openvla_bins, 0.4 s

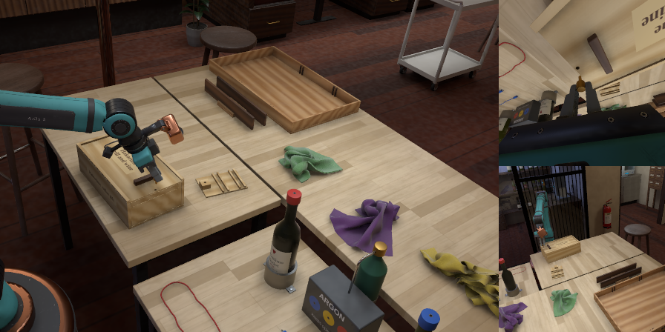R -265 26 1443, 32 67 67, -32 -60 74, 15. Base. Camera 1063, 9 -80 -60

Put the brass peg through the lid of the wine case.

127 132 131 128 128 128 0 128 128 128
